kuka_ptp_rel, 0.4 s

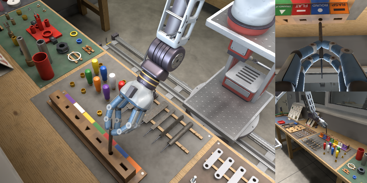R joints 1 44 117 -2 -31 -89, 883 -11 180, 76 0 -65, 0 100 0, 0, tips 18 -5 146, 18 8 146, -18 12 147, -18 -12 147. Torso joints 532. Camera 1086 286 786, -44 -45 -78, -72 69 0

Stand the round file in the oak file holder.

PTP_REL {A1 0.12, A2 0.36, A3 -0.96, A4 -0.22, A5 0.61, A6 0.13}
